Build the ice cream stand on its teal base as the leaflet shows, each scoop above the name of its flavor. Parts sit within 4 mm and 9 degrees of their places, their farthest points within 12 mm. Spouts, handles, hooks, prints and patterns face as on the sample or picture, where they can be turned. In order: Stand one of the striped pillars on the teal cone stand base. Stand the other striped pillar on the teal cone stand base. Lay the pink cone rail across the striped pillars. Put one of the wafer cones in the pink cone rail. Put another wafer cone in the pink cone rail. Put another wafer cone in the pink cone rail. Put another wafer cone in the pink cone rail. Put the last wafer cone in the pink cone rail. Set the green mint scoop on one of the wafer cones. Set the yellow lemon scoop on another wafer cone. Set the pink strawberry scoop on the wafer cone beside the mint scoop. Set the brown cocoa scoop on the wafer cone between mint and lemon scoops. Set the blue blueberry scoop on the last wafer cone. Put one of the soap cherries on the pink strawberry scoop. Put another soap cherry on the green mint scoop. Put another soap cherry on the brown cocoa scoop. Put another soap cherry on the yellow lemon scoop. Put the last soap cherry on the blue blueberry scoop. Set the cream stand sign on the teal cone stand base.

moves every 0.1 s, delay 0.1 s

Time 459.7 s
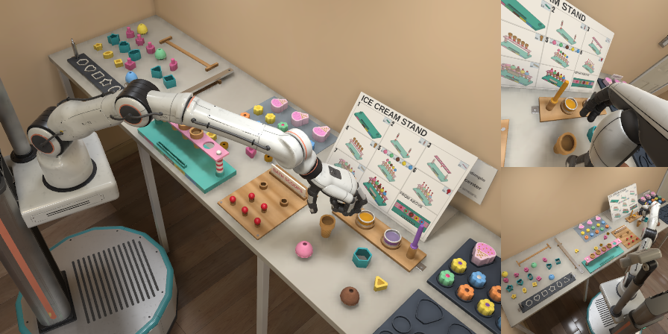C545 R555768478500600501600500503082t521515677i534618678m509618678r486557594l470555584e424690501

hold
R497509500t500505500i500494501m500495500
R495519500499500499500
R496526500t500505500m500495500
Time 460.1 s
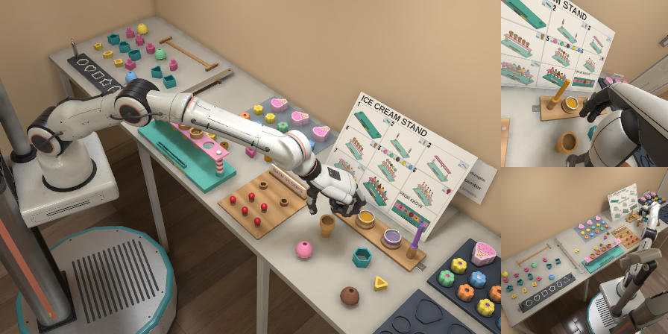C545 R555771478500600501600500503077t521517677i534615678m509616678r486557594l470555584e424690501

R498525501t500504500i500494500m500495500
R498522500t500504500i500494500m500495500
R498515500t500504500i500494500m500495500
R499505500t500504500i500493500m500495500
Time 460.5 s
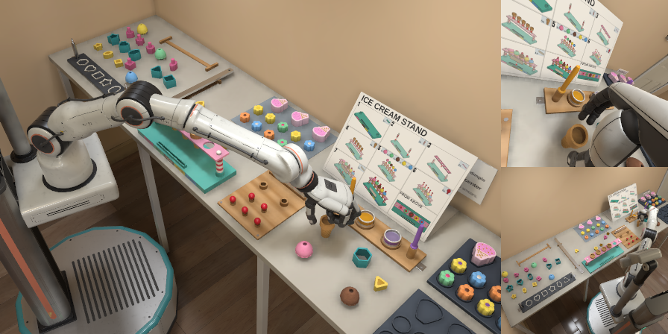C545 R554782478500600500600500503065t522522677i534607679m509609678r486557594l470555584e425692501

R499500501t500504500i500493500m500495500
Rt500504500i500493500m500495500
Rt500504500i500493500m500495500
Rt500505500i500493500m500495500
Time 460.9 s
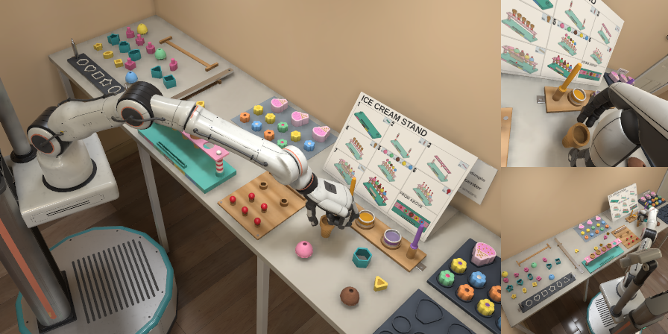C545 R554783478500600500600500503052t522527677i534598679m509603678r486557594l470555584e425692501

Rt500505500i500493500m500495500
Rt499505500i499493500m500495500
R498499500t499500500i499498499m500495500
Rm500495500
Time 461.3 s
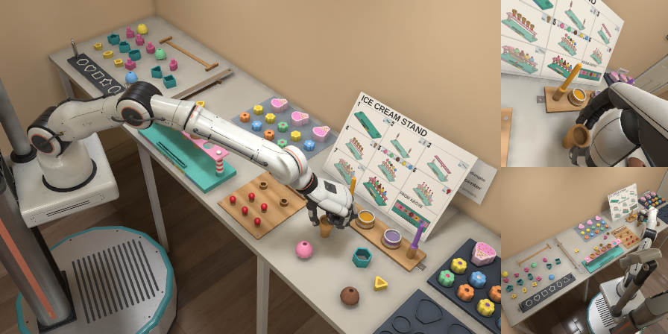C545 R554783478501600500600499503042t521531677i534592679m509596678r486557594l470555584e425692501

Rm500494500
Rm500494500
Rm500494500
Rt501508499i500498500m500499499r500500499
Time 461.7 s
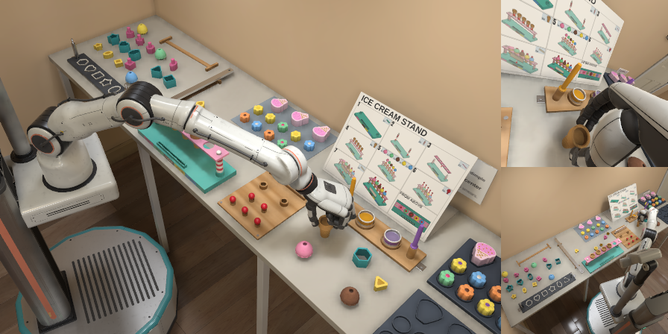C545 R554783478501600500600499503041t521529677i533592678m509590679r486557594l470555584e425692501

Rt501513498i500496499m500498498r500500496l501501497
Rt501512498i500497499l501501496
Ri499495499m500495498r500500496
R499497501r500500496l501501496
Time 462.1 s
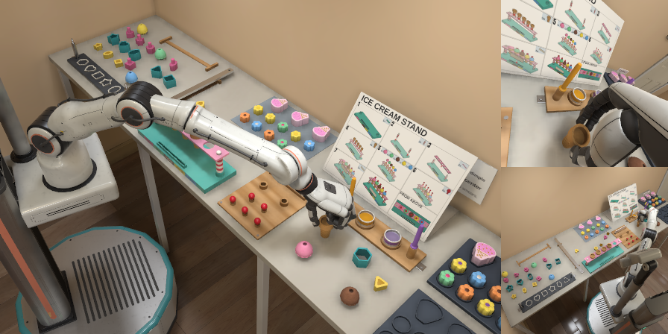C545 R554783478500600500600500503038t521532677i534592678m509591678r486557590l470556581e425692501

R499489501r500500496
R498477501t501510498r500501496l500501497
R494463504500499500500t501511498i499494498m500494498r500501496l500501497
R489455508500498500500t501512498r500501496l500501497
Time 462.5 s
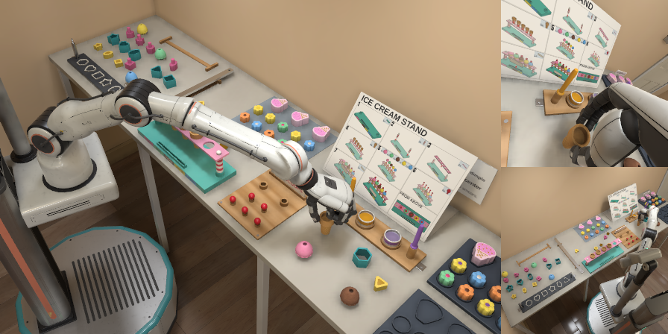C545 R554777478501600500600499503038t521532676i534592678m509591678r486558585l470558577e424690501

R481455514500496500500t501513498i499493498m499493497r499501496l500501497
R473459520500494500500l500501497
R466467526500493500500r499502498
R461475530500492501500m500494498
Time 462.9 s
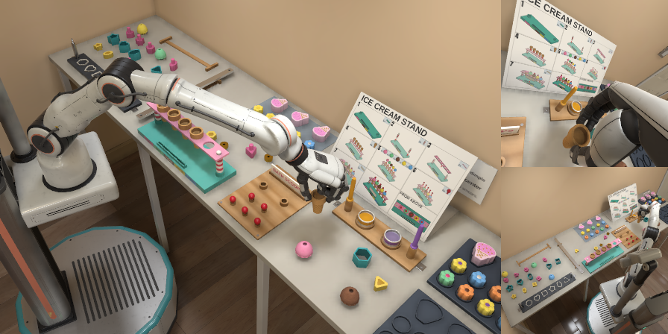C545 R545759485502600500600498509038t521532677i534592678m508590678r486559581l469559573e415677505

R458484533500491502500
R458490533500491501500
R457493534500490501500
R456494533500490502500
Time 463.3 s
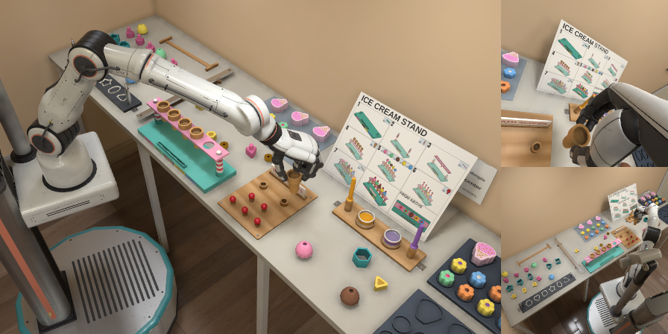C545 R527752499502600499597498522038t521532677i534592678m509590678r486560580l469559572e400661511

R456494534500491502500
R457494534501491501500
R457494533501490501500
R457495533500490502500
